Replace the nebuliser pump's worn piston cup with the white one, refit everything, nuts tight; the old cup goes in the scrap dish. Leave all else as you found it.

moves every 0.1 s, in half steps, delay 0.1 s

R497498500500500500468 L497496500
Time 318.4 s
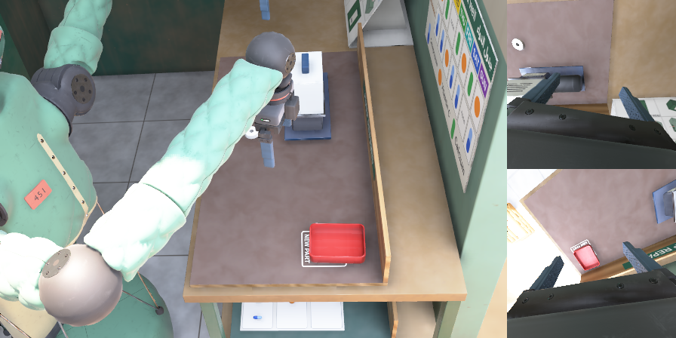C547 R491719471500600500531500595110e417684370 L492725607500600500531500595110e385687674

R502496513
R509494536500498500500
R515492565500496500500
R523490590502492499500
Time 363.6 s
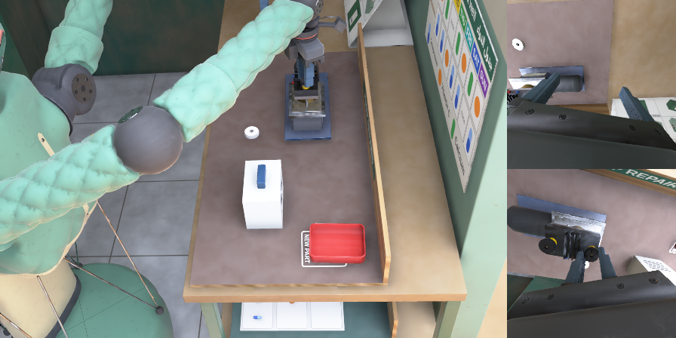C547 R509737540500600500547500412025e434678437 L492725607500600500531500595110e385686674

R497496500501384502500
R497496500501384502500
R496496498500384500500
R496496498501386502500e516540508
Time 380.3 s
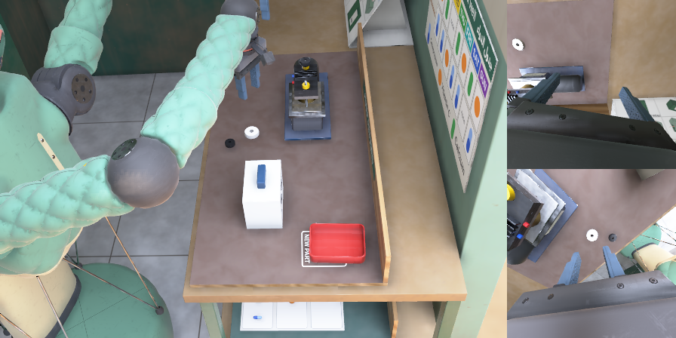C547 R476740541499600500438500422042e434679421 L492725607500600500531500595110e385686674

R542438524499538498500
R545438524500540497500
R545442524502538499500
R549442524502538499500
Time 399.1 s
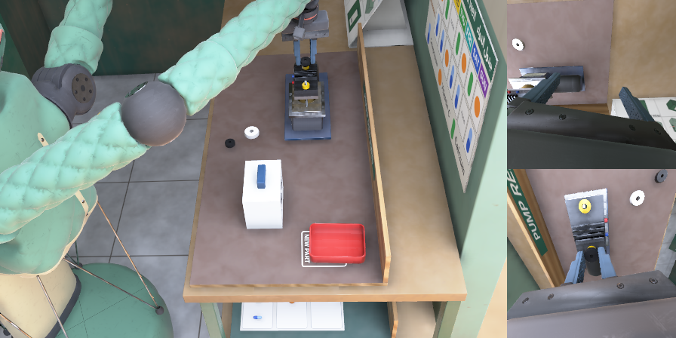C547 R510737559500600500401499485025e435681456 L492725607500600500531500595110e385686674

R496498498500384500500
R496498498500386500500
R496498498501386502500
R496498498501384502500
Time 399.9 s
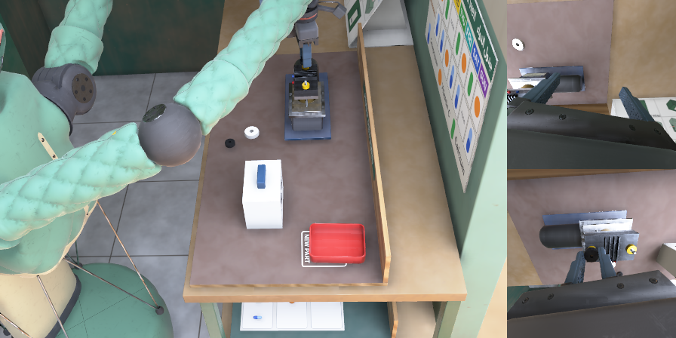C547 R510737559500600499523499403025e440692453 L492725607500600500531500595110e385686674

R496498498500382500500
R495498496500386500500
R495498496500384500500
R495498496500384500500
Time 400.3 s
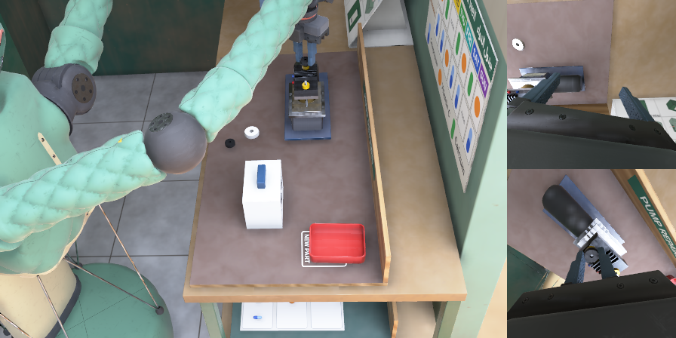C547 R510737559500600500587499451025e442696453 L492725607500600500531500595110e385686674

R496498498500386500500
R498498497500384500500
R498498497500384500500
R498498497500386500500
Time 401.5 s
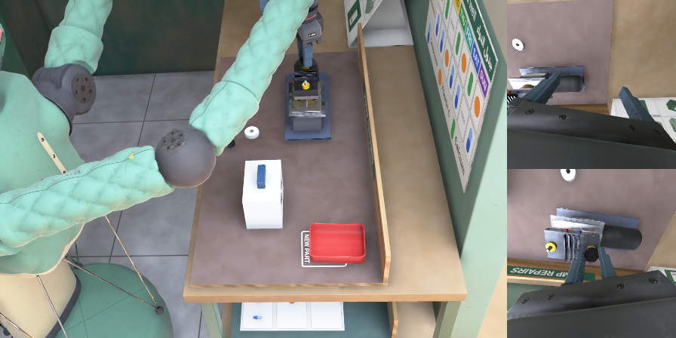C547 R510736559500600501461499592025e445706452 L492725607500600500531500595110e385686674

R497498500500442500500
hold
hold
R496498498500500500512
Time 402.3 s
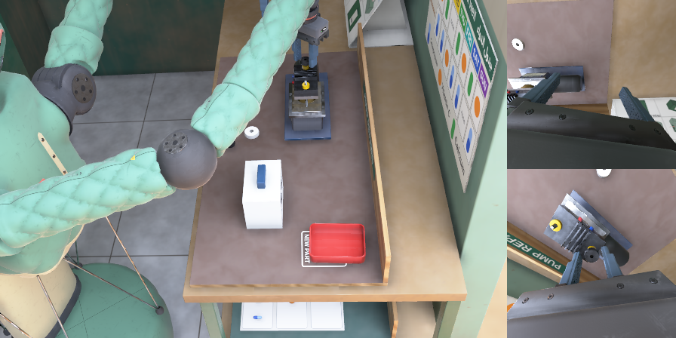C547 R510737559499600500424499565037e445707453 L492725607500600500531500595110e385686674

R497496500499536498500e490472520
R497496500500578500500
R498492497502602499500
R496496498502608499500
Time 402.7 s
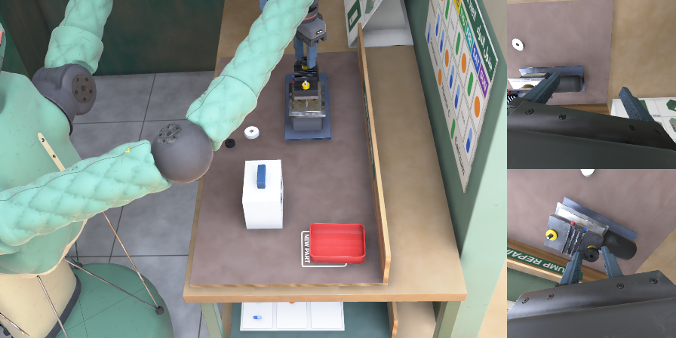C547 R510737559500600500452500588037e443702453 L491725607500600500531500595110e385686674

R498496497500608500500
R498498497500610500500
R497496500500610500500e494488522
R496496498500610500500
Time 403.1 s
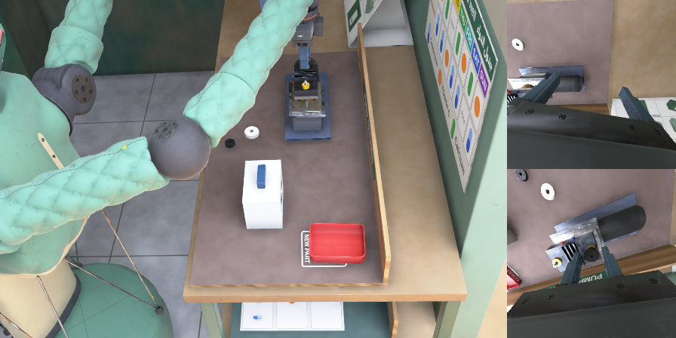C547 R510737559500600500528500596037e443700452 L492725607500600500531500595110e385686674

R496496498500608500500
R496498498500610500500
R497496500502610499500
R497496500502610499500
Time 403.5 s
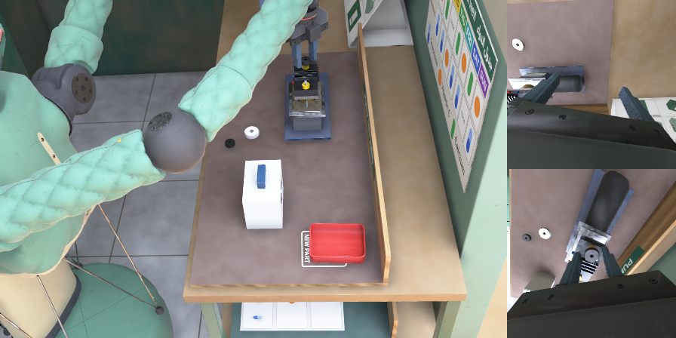C547 R510737559500600500587500549037e441695453 L492725607500600500531500595110e385686674

R498496497500608500500
R498496497500608500500
R496496498500608500500e492486526
R496496498500604500500
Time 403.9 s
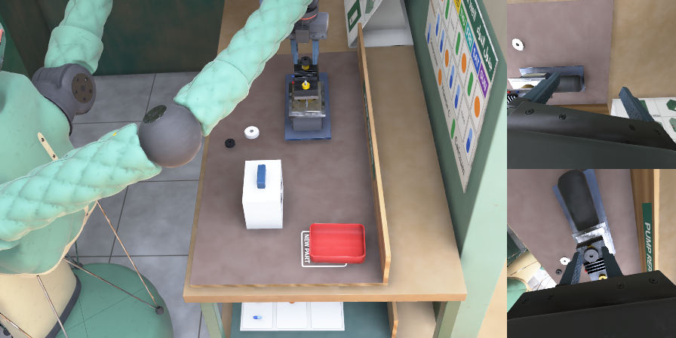C547 R510736559500600500596500473037e440692453 L492725607500600500531500595110e385686674

R496496498500604500500e498502524
R497496500500606500500
R499498498500608500500
R496496498499610498500
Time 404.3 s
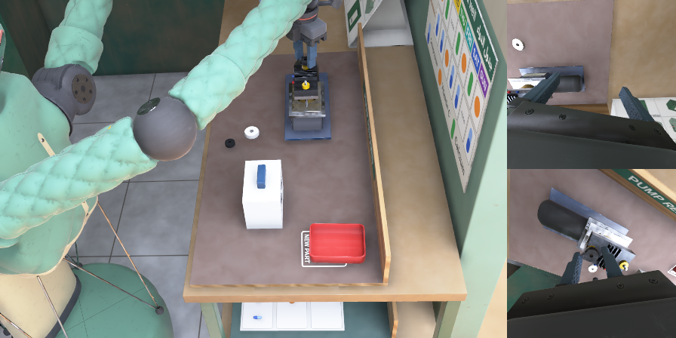C547 R510737559500600500551500414037e438688454 L492725607500600500531500595110e385686674

R496496498499608498500
R496496498500606500500
R496496498500608500500
R497496500500610500500
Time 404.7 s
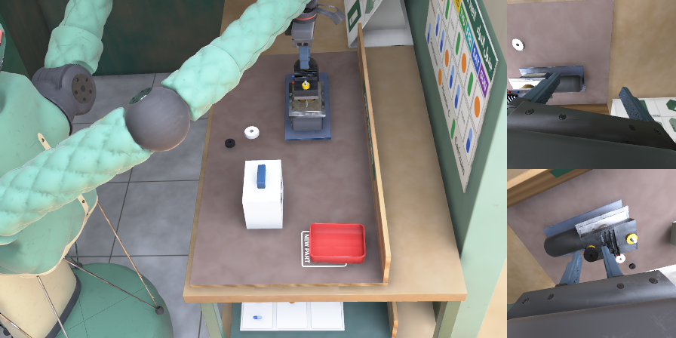C547 R510737559500600500476500403037e436683455 L491725607500600500531500595110e385686674

R497496500500608500500e494498526
R496498498500604500500e506516518
R496498498500606500500e509522516
R498498497500606500500
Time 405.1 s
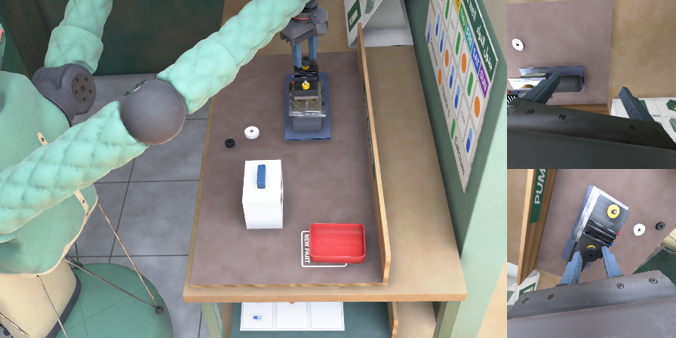C547 R510737559499600500415500447037e434679456 L491725607500600500531500595110e385686674

R497494500500582500500
R497494500499542498500
hold
R498498497500500500463
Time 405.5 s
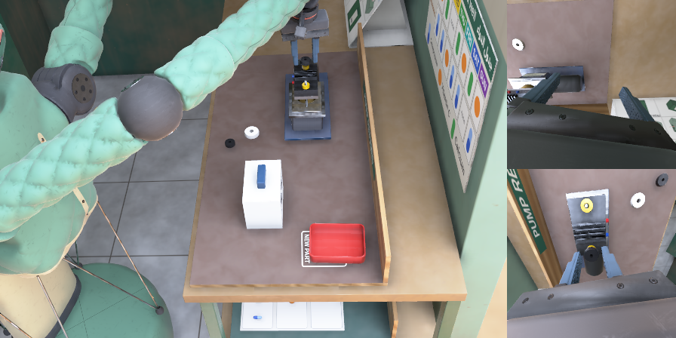C547 R510736559500600500400500492037e433678457 L491725607500600500531500595110e385686674

hold
hold
hold
hold
R496496498500472500500
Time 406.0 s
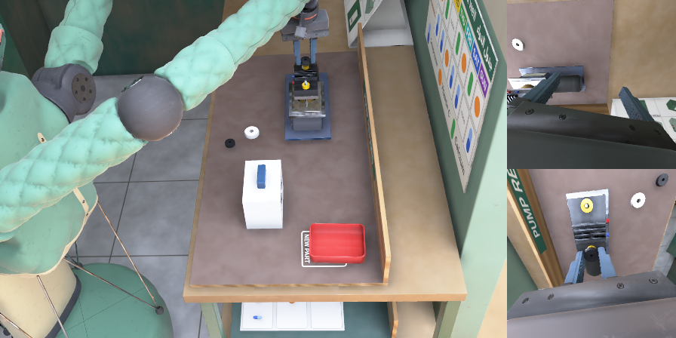C547 R510736559500600500400500491026e433678457 L492725607500600500531500595110e385686674

R496496498500430500500
R496496498500400500500
R496496498500392500500
R496496498500392500500
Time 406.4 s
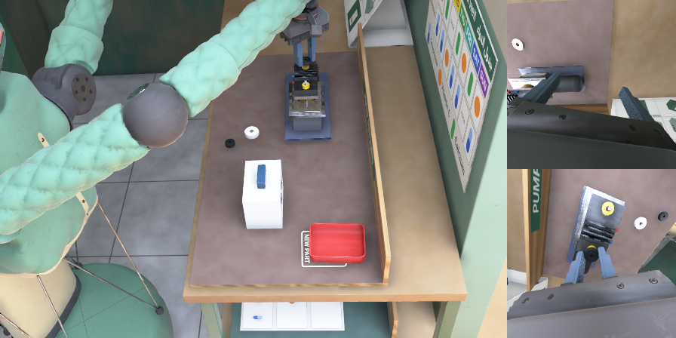C547 R510736559500600500418500443026e435681456 L492725607500600500531500595110e385686674

R496496498500392500500
R496496498500392500500
R496496498501394502500
R496496498500390500500
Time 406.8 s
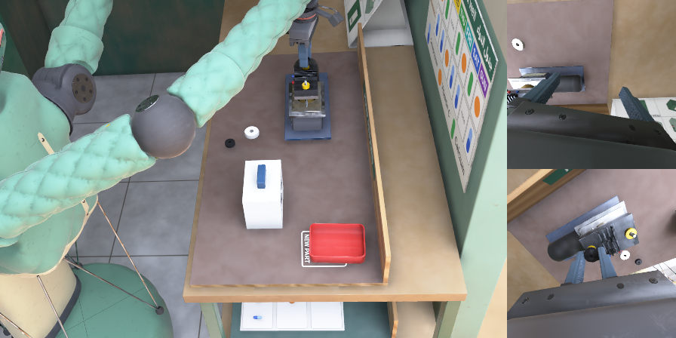C547 R510736559500600500481500402026e438686454 L492725607500600500531500595110e385686674

R496494498500390500500
R496494498500390500500
R496494498500392500500
R496494498500390500500
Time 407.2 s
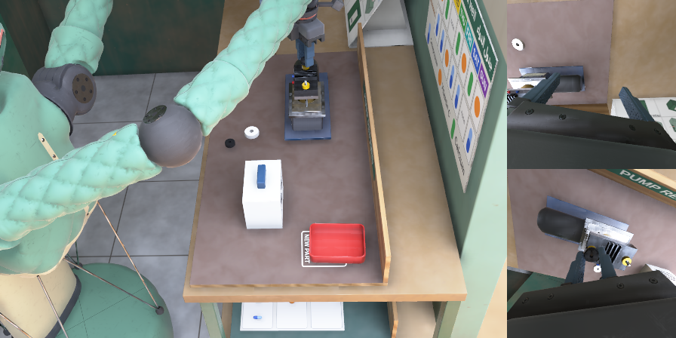C547 R510736559500600500556500417026e440691453 L492725607500600500531500595110e385686674

R496494498500392500500
R496494498500390500500
R496494498500390500500
R496494498500390500500
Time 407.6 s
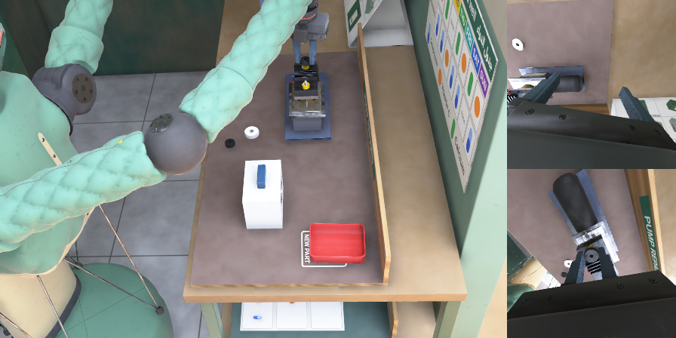C547 R510736559500600500598500481026e441696452 L492725607500600500531500595110e385686674

R496494498500390500500
R496494498500392500500
R496494498500392500500
R496494498500390500500
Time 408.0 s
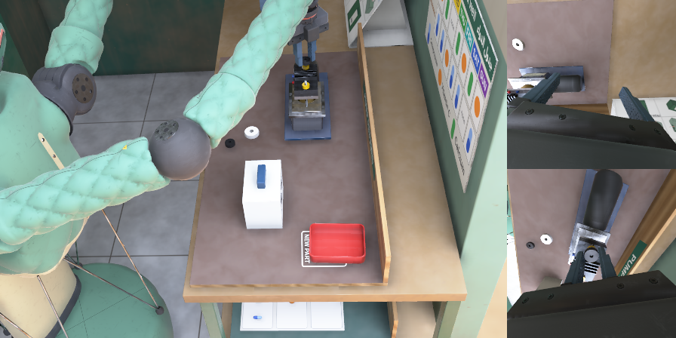C547 R510736559500600500583500556026e443700452 L492725607500600500531500595110e385686674

R496492498500392500500
R496492498500390500500
R496492498500390500500
R496492498500392500500
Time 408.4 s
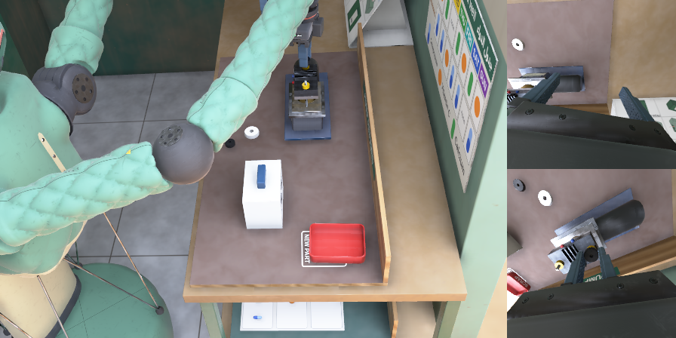C547 R510736559500600500519500598026e444703452 L492725607500600500531500595110e385686674

R496492498500392500500
R496492498500390500500
R496492498500392500500
R496492498500416500500
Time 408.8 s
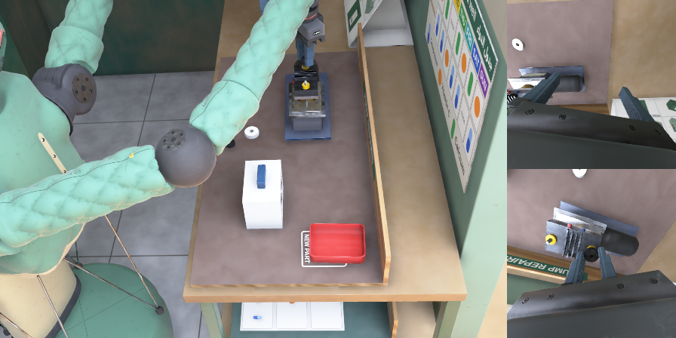C547 R510736559500600500444500583026e444705453 L492725607500600500531500595110e385686674

R497496500500460500500
R497498500
hold
hold
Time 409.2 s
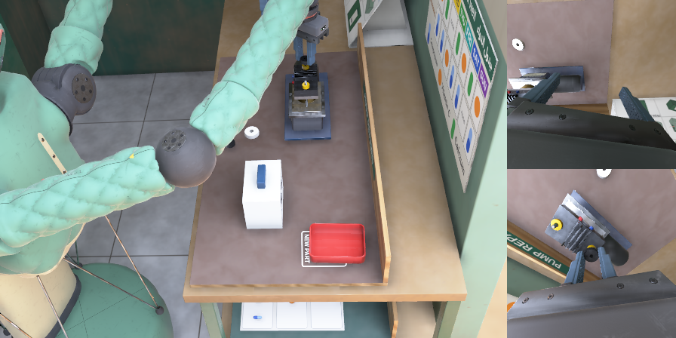C547 R510736559499600500424500565026e445706453 L492725607500600500531500595110e385686674

R496484498
R496464498e490478524
R486460498500502500500e486460518
R469472498500504500500e488466504
R448502496502510499500
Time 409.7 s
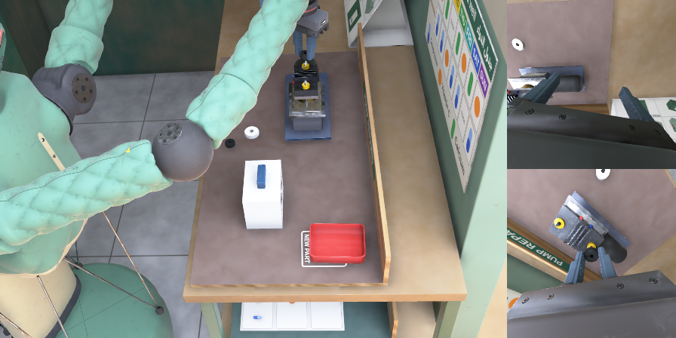C547 R509731559499600500424500565026e443701453 L492725607500600500531500595110e385686674

R428532493500514500500
R418554492500516500500
R415564495500518500500
R415570495501518502500
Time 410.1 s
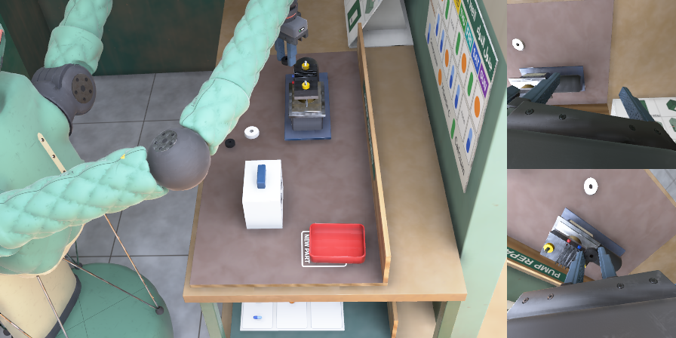C547 R496736558501600500430500572026e443700444 L492725607500600500531500595110e385686674

R415574495500518503500
R418576495500518503500
R420578496500518500500
R425578495500518500500
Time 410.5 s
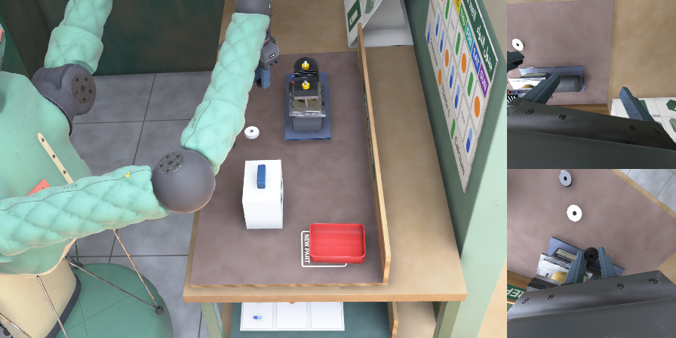C547 R479752558500600500440500580026e445706436 L491725607500600500531500595110e385686674

R429580494500518500500
R440568496501516502500
R453558497501514502500
R473540497500508500500
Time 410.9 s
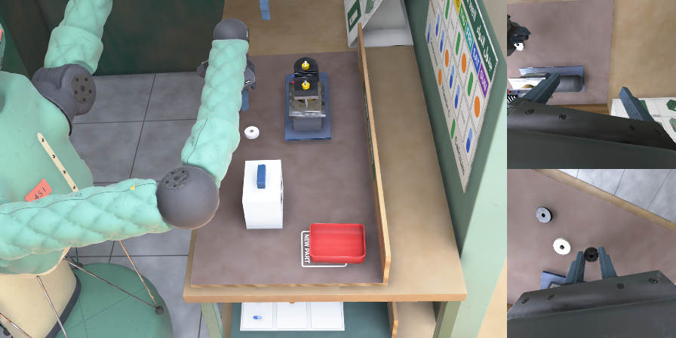C547 R465769557500600500451500587026e447712432 L492725607500600500531500595110e385686674

R486528498500504500500e503514508
R494516499
R497512500
R497508500
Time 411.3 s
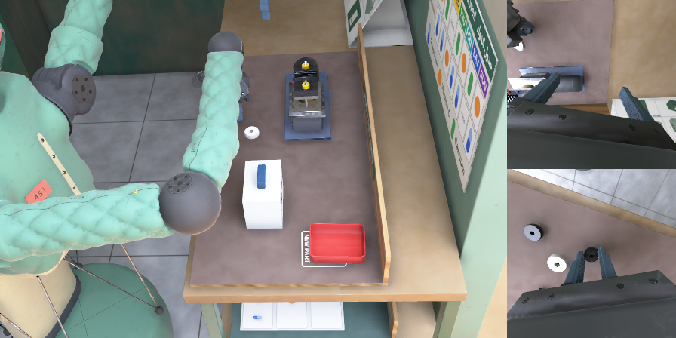C547 R462776557500600500454500589026e447714431 L492725607500600500531500595110e385686674

R499502498500500500516
hold
hold
hold
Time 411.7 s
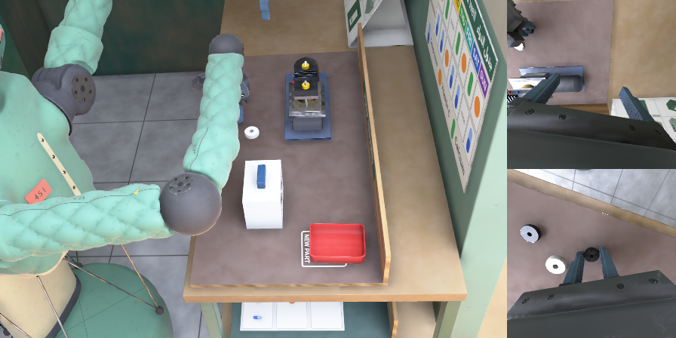C547 R462777557500600500454500589040e447715431 L491725607500600500531500595110e385686674

R496496498
hold
hold
hold
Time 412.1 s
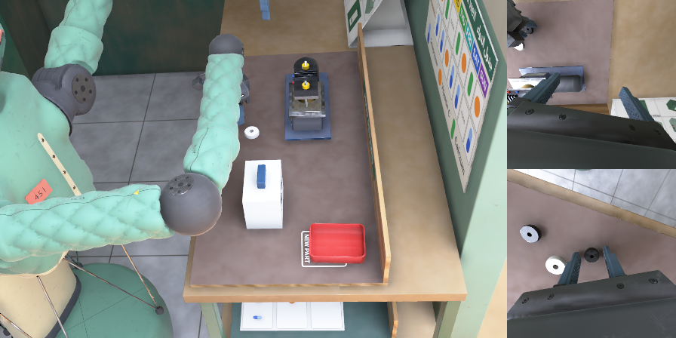C547 R462777557500600500454500589042e447715431 L492725607500600500531500595110e385686674

R499476498
R502450499
R515426497500504500500
R533412494500510500540
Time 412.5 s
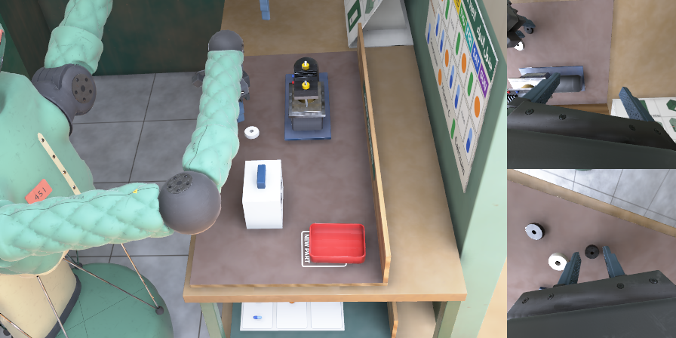C547 R462773557500600500454500589042e447713431 L492725607500600500531500595110e385686674

R550410491500516500540
R562412490500520500540
R571418489500522500540
R572424487499522498540
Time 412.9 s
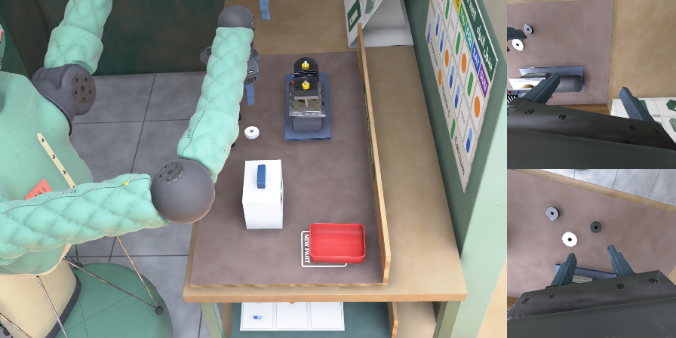C547 R472755555499600500464500593069e445705432 L492725607500600500531500595110e385686674

R579426487500522497522
R579432487502520499500
R584434486502522499500
R580444484499522498500
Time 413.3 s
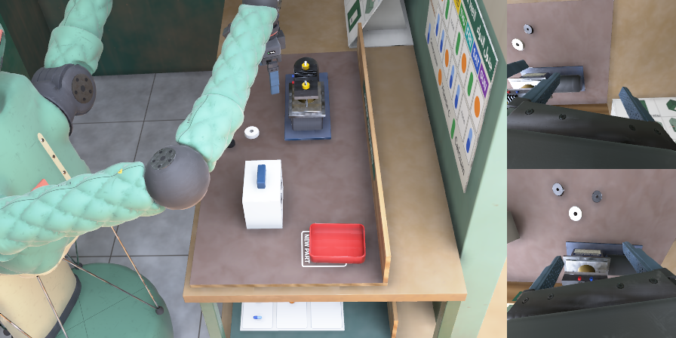C547 R489740553499600501479499598110e443699435 L492725607500600500531500595110e385686674

R572454487499522498500
R559466490499522498500
R545480490500522497500
R530490493500518497500
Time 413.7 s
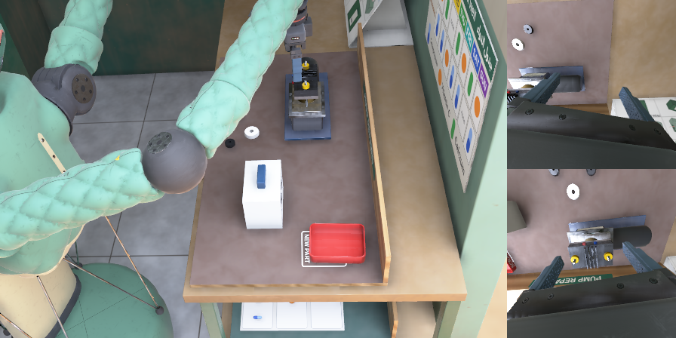C547 R504731551499600500494500600110e442696441 L492725607500600500531500595110e385686674

R516500496500512500500
R508504497500508500500
R503506498
R499506498
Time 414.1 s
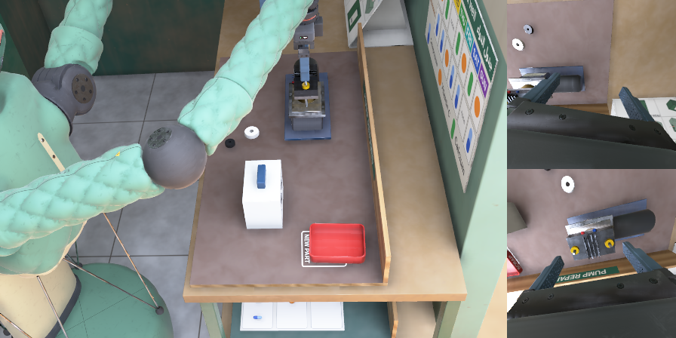C547 R509731550500600500505500600110e442696443 L492725607500600500531500595110e385686674

R496504498e502506516
R496502498
hold
R497500500
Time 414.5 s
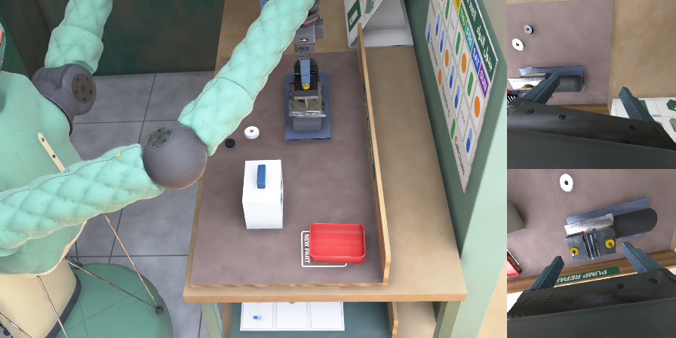C547 R510733550500600500505500600110e442695443 L492725607500600500531500595110e385686674

hold
hold
R496496498
hold
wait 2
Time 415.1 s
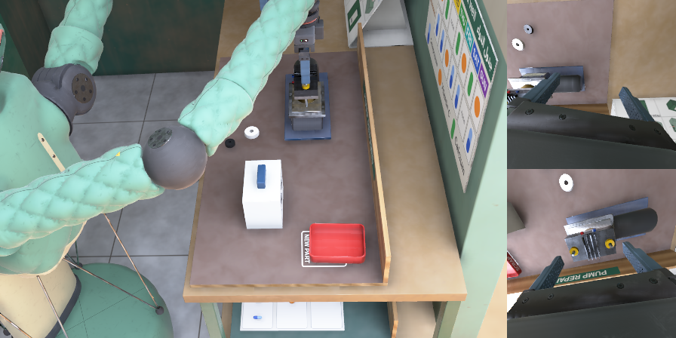C547 R510733550500600500505500600110e442696443 L492725607500600500531500595110e385686674

R496516498
R496534498
R496544498
R497540500
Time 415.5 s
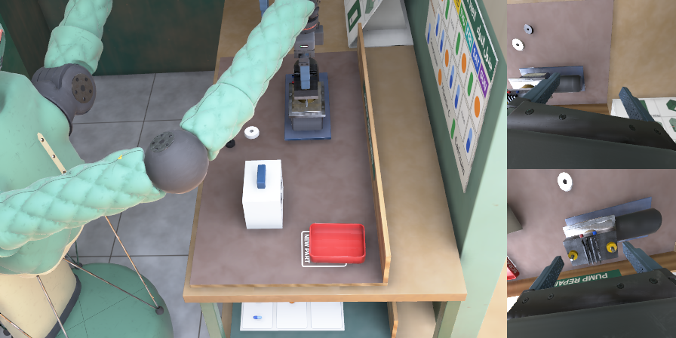C547 R509738550500600500505500600110e443698442 L492725607500600500531500595110e385686674

R496534501
R497522500
R496508498
R496500498
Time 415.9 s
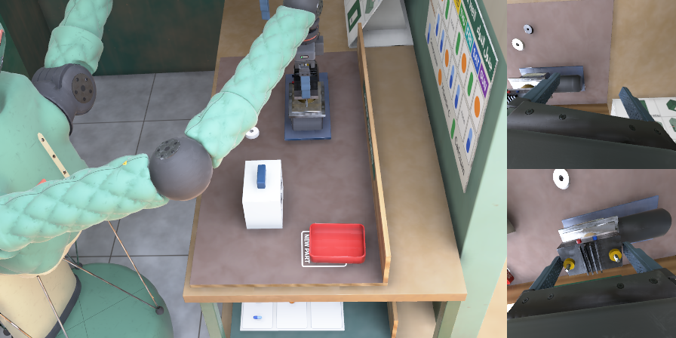C547 R510745550500600500505500600110e444701441 L492725607500600500531500595110e385686674

hold
R497496500500500500460
R497496500500500500460
R496496498500500500460
R498496497500500500460
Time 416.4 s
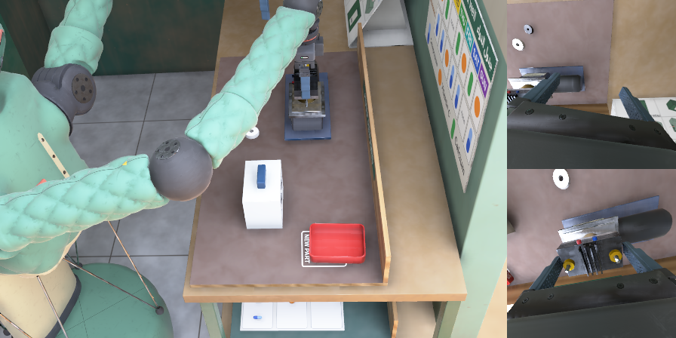C547 R509745550500600500505500600102e444702441 L492725607500600500531500595110e385686674

R498496497500500500490
R497496500500500500490
R497496500500500500490
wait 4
R496476498
R496456498
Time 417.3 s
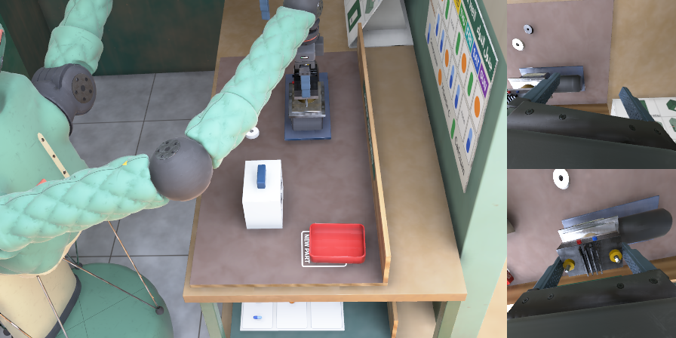C547 R509745550500600500505500600100e444702441 L492725607500600500531500595110e385686674

R496440498
R496436498
R496432495
R498434487
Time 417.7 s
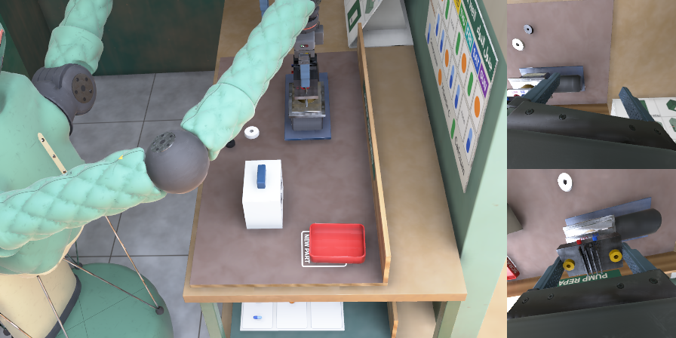C547 R509735550500600500505500600100e443697443 L492725607500600500531500595110e385686674

R496448464
R494462437
R495478417
R494498413
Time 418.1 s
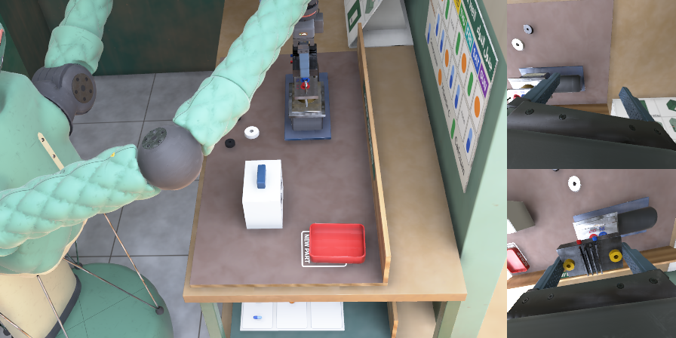C547 R509725543500600500505500600100e441692438 L492725607500600500531500595110e385686674

R494518416e501516433
R494534423e502522437
R494546433
R494558440
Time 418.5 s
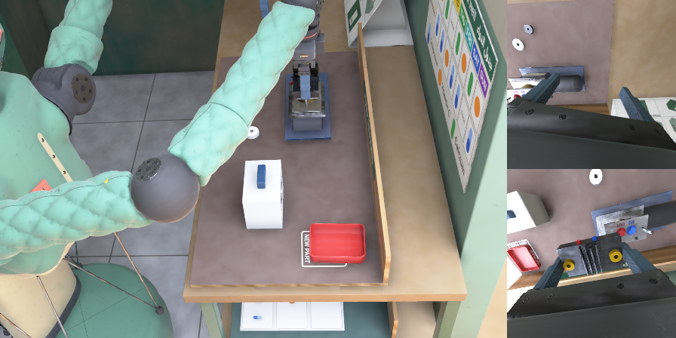C547 R508728526500600500505500600100e440693420 L492725607500600500531500595110e385686674

R495564449
R496570456
R495574466
R495578472
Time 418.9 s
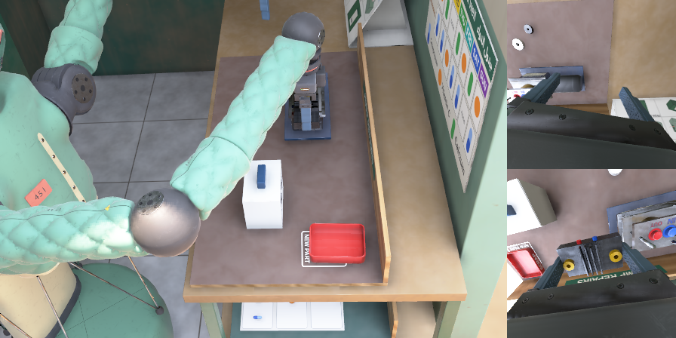C547 R508742515500600500505500600100e440701408 L492725607500600500531500595110e385687674

R495580479
R496578484
R498576487e508540497
R497570492e508540501
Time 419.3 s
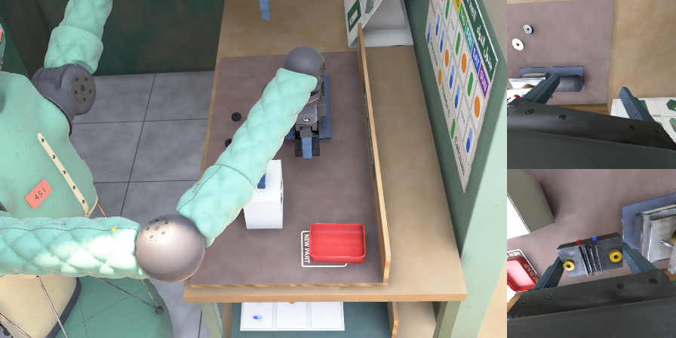C547 R507760511500600500505500600100e441710402 L492725607500600500531500595110e385687674

R496554495e508536504
R498540497
R498528497
R496522498
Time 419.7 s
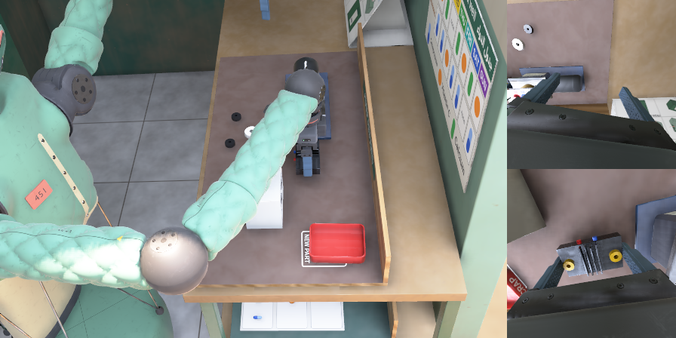C547 R507773510500600500505500600100e442716401 L492725607500600500531500595110e385687674

R497512500
R497506500
R499502498
R499500498
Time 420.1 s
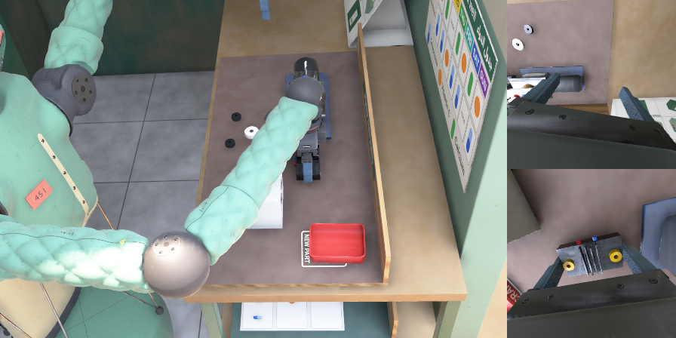C547 R507777510500600500505500600100e442718400 L492725607500600500531500595110e385687674

R497498500
R496498498500500500510
hold
hold
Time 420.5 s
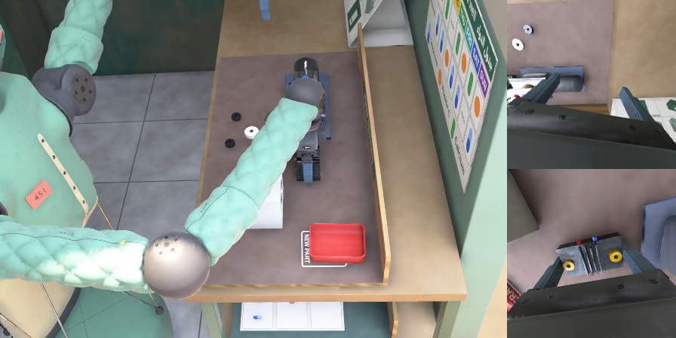C547 R507777510500600500505500600100e442719400 L492725607500600500531500595110e385687674

R497498500
hold
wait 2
R499474498
R499450498
